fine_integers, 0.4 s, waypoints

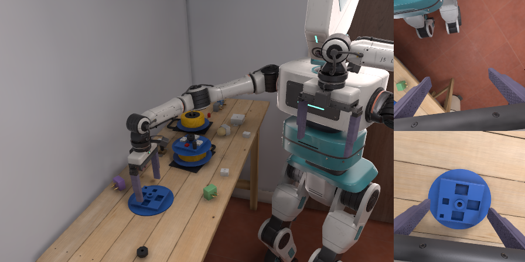R 623 -337 64, 0 0 -100, 87 49 0, 128. L 337 158 325, 0 0 -100, 0 100 0, 128. Base. Camera 1082 537 794, -55 -69 -47, -75 65 -7
62326,-33741,6366,15819,27133,29,12800,33724,15847,32467,-2,31408,-8,12800,0,0,0

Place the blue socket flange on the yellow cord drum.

62271,-33640,1805,15817,27143,18,12800,33739,15835,32464,-1,31408,-4,12800,22,8,-1
